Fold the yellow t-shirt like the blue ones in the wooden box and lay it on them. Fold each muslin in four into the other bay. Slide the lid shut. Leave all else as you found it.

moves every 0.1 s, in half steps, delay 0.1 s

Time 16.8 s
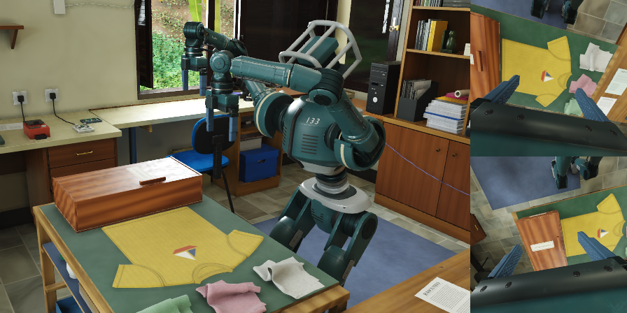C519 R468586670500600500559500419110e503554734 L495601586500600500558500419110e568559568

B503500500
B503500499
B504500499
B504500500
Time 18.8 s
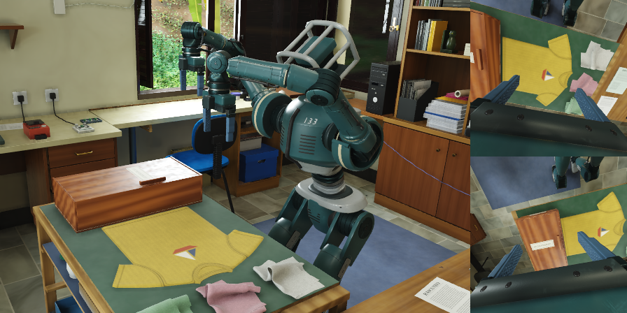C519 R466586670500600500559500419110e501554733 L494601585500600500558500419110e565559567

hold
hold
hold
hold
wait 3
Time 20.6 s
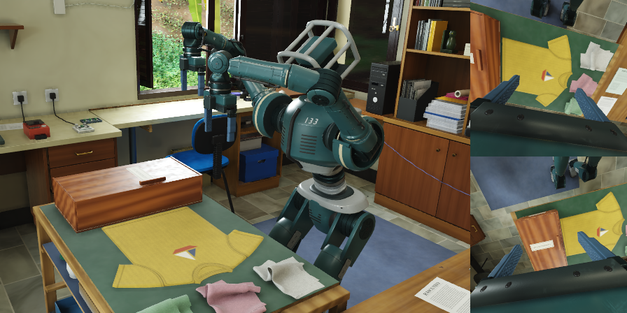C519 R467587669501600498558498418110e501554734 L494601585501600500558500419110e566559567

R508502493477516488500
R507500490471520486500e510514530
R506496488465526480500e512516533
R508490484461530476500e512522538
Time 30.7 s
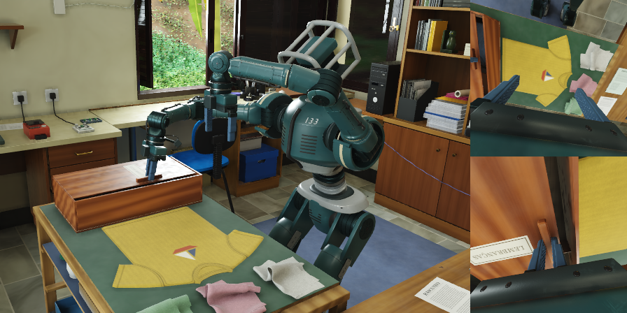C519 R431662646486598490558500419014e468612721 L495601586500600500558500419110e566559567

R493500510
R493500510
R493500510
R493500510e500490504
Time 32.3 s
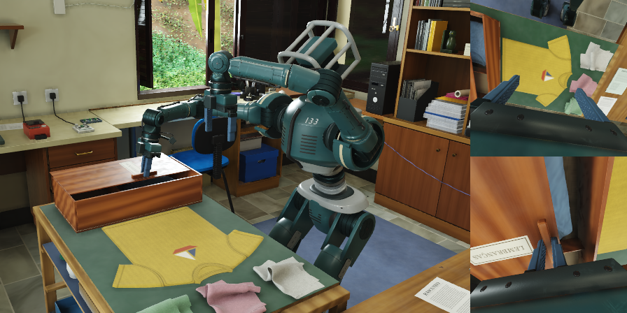C519 R425662654486598490558500419014e470611725 L495601586500600500558500419110e566559567

R493498510
R493498510
R494498508
R495498509
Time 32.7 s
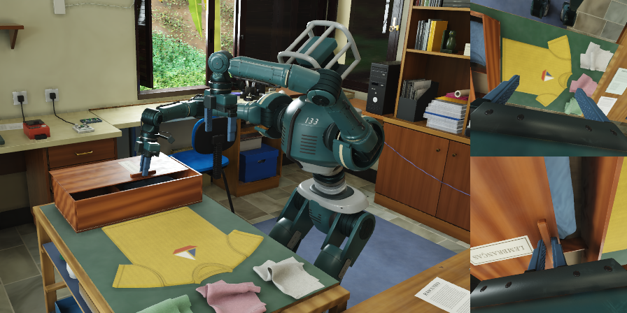C519 R423662656486598489558500419014e470611726 L495601586500600500558500419110e566559567

R493498510
R493498510
R493498510
R493498510
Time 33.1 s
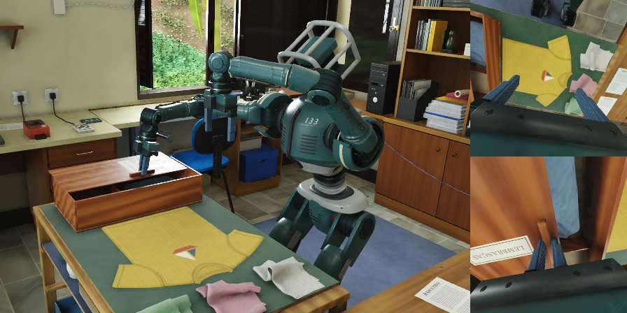C519 R422662658486598489558500419014e470612727 L495601586500600500558500419110e566559567

R493498510
R495498511
R495498511
R495498511
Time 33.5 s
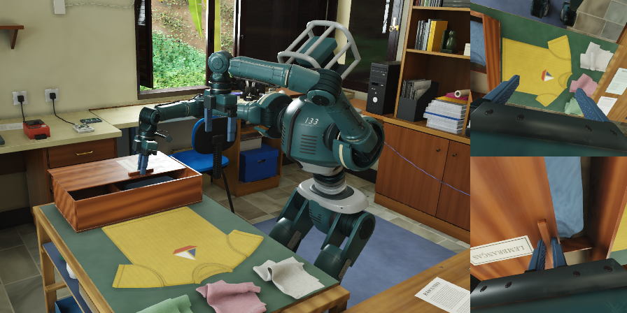C519 R420662660486598489558499419014e471612728 L494601586500600500558500419110e566559567

R495498511
R495498511
R495498511
R495498511
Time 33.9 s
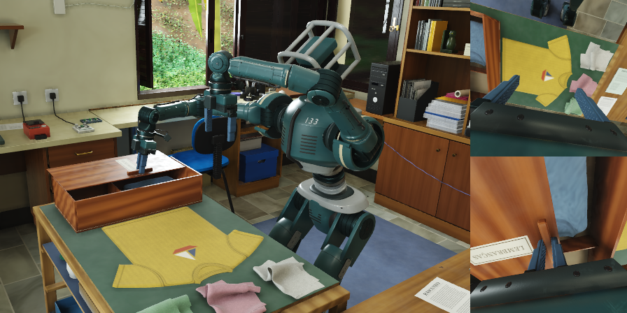C519 R419662662486598489558499419014e471612729 L494601586500600500558500419110e566559567

R495498511
R495498511
R495498511
R495498511
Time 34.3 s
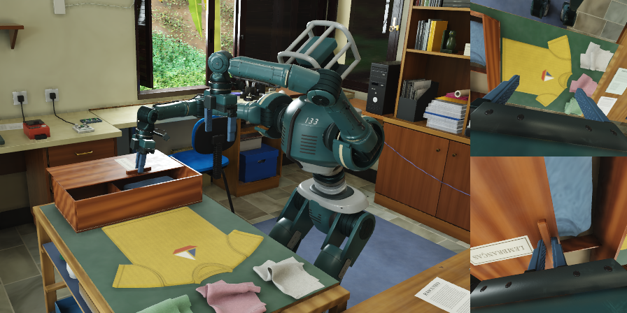C519 R418662664486598489558499419014e471612729 L494601586500600500558500419110e566559567

R495498511
R494498512
R494498512
R495498511
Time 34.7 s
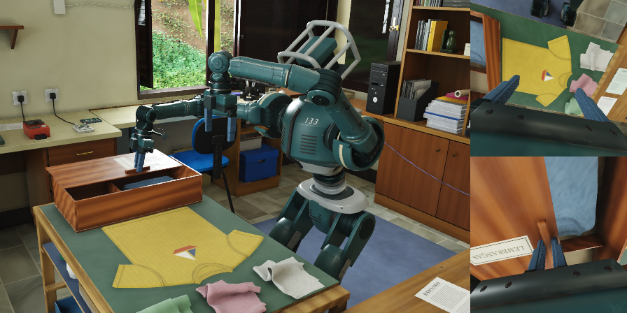C519 R416662667486598489558499419014e472612730 L494601586500600500558500419110e566559567

R495498509
R495498511
R495498511
R495498511
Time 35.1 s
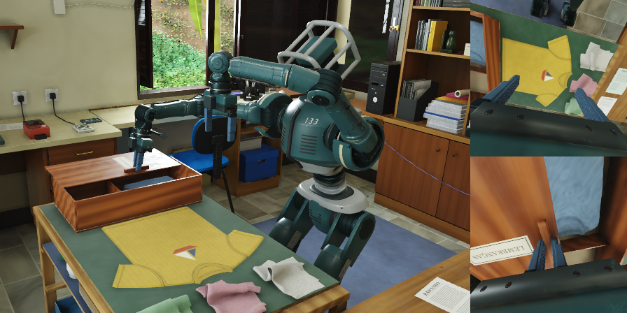C519 R415662669486598489558499419014e472612731 L494601586500600500558500419110e566559567

R495498511
R495498511
R495498511
R495498511
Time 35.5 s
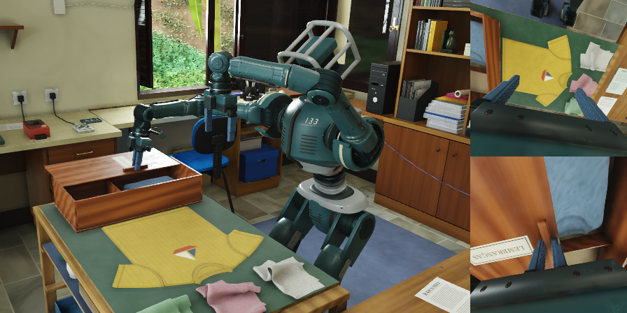C519 R413662670486598489558499419014e472612731 L494601586500600500558500419110e566559567

R494498512
R494498512
R495498511
R495498511
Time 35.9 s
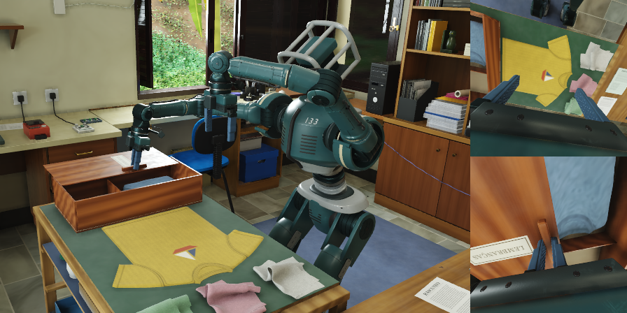C519 R412662673486598489558499419014e472612731 L494601586500600500558500419110e566559567

R495498511
R495498511
R495498511
R494498512
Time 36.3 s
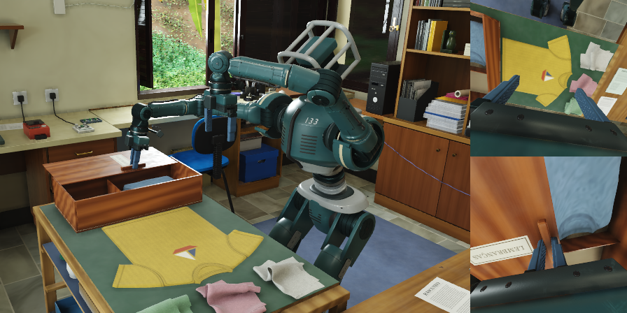C519 R411662674486598489558499419014e472612732 L494601586500600500558500419110e566559567

R494498512
R495498511
R495498511
R495498511
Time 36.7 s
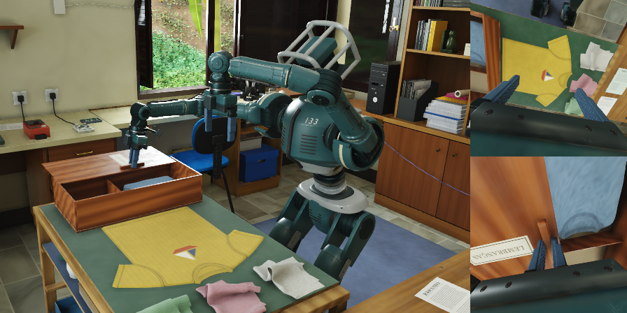C519 R409662677486598489558499419014e473612732 L494601586500600500558500419110e566559567

R498498508
hold
R501498503502500501500
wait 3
R500498504e501492503
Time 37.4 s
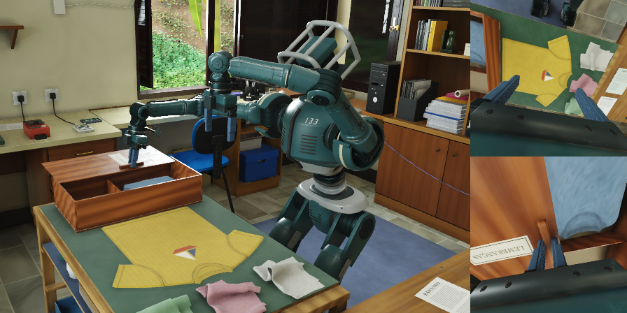C519 R408662677486598489558499419014e473612732 L494601586500600500558500419110e566559567

R497498510
R496498512
R496498512
R495498513502502501500
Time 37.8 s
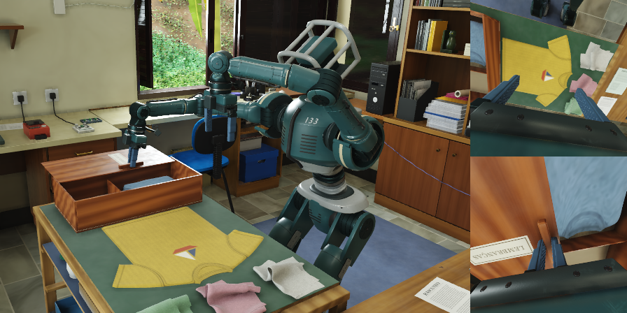C519 R407662679486598489558499419014e473611733 L494601586500600500558500419110e566559567

R495498513
R495498513
R494498512
R494498512
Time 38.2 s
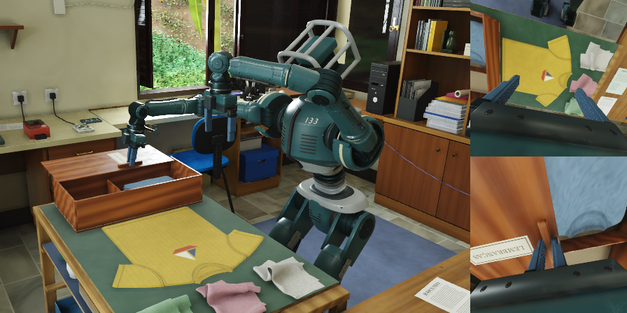C519 R406662681486598490558500418013e473611733 L494601586500600500558500419110e566559567

R496498512
R496498512
R495498513
R495498513
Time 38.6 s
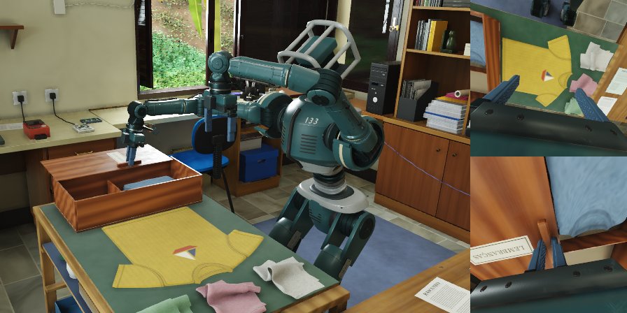C519 R405662683486598490558500419013e473611733 L494601586500600500558500419110e566559567

hold
hold
hold
R500500500500500500500
hold
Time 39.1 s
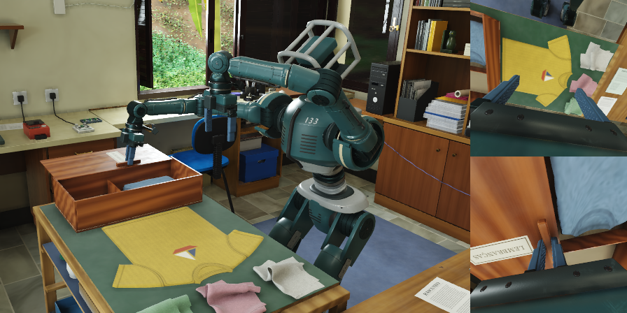C519 R404662684486598490558500418013e473611733 L494601586500600500558500419110e566559567

hold
hold
R502500501500500500516
hold
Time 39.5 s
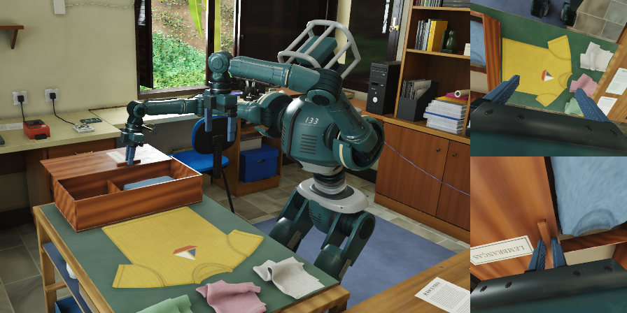C519 R404662684486598490558500418018e473611733 L495601586500600500558500419110e566559567

hold
hold
hold
hold
R502482501502502501500
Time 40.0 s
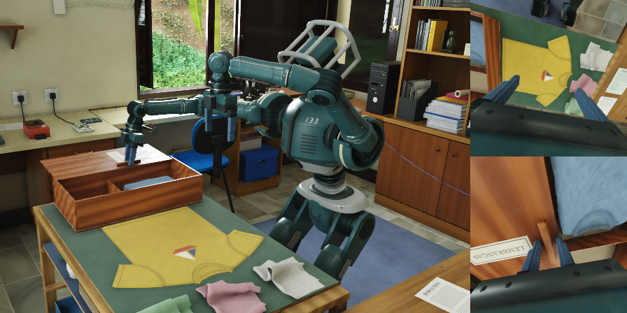C519 R404662684486598490558500418030e473611733 L495601586500600500558500419110e566559567

R504464502
R504448500
R508442502
R513446500
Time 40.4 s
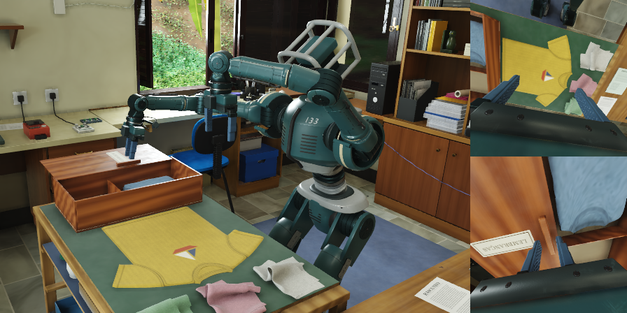C519 R405652684485598490557501418030e473609733 L495601586500600500558500419110e566559567

R521456499501500498500
R530462493
R540466487502500496503
R552468481503500495500
